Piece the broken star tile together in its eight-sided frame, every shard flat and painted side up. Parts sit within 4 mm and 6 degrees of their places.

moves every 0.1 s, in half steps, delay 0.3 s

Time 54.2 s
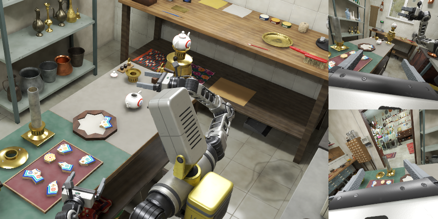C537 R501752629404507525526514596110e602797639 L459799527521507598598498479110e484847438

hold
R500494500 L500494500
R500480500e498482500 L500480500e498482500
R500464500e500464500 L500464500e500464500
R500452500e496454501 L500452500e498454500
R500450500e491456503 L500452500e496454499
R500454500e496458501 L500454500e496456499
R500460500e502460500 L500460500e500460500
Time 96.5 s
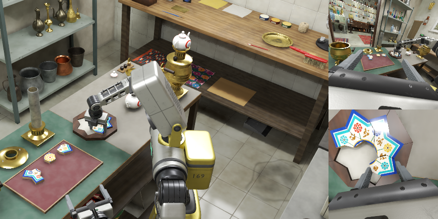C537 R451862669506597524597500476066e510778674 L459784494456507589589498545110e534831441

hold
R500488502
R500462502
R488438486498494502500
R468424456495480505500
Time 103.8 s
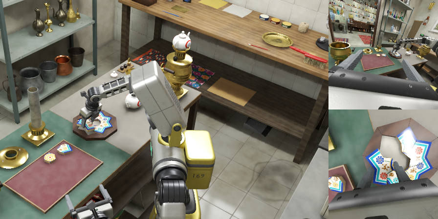C537 R436856672480597515560500580057e514777674 L459784494456507589589498545110e534831441

R500508500
R500508500
R502508500
R504508501500498500500
R504508501
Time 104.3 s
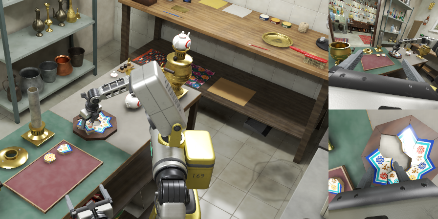C537 R436858672481597515562500579057e513777674 L459784494456507589589498545110e534831441

R502506502
R500506500
R498508498
R498508498
R500506500
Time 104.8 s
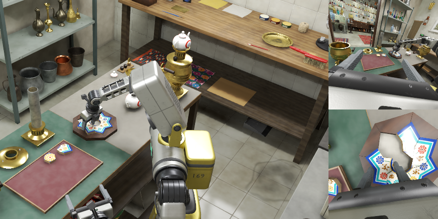C537 R437860672481597515561500579057e513777674 L459784494456507589589498545110e534831441

hold
hold
R500502498500500500510
R500502498500500500505
hold
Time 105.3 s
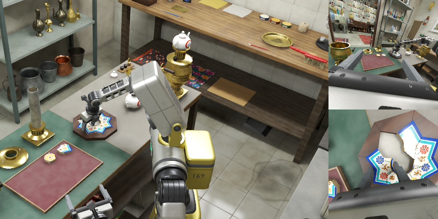C537 R437862672481597515561500579057e512778674 L459784494456507589589498545110e534831441

hold
R500494500
R500474502
R496450497498504502500
R488434476493526505500
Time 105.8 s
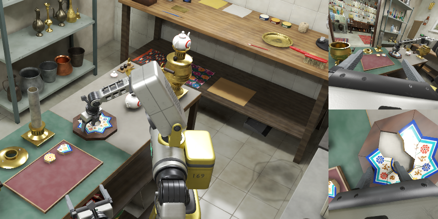C537 R437862672481597515561500579062e512778674 L459784494456507589589498545110e534831441

R476430448489550506528
R462448423483568505500e453484488 Le500500498
R456474410479578503500e429480478
R456490410480582499500
R462500411479582493500
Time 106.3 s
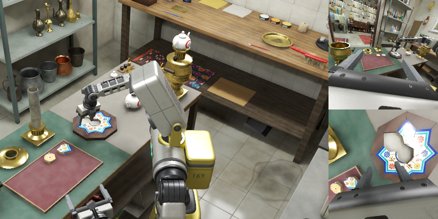C537 R433848664480597514578507562078e513776674 L459784494456507589589498545110e534831441

R462504411480580489500
R462508409482574485500
R464516419486560488500e429500450
R472522437489546492500e448504459
R482522461494528497500e468502473
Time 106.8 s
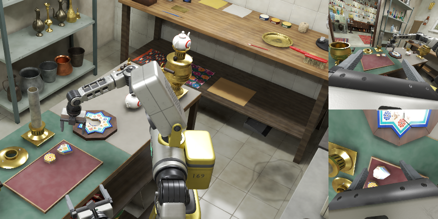C537 R421846640493600506599507491090e491773666 L459784494456507589589498545110e534831441

R491520478498512500500e482508485
R494514489498504500500e493506493
R497510495
hold
hold
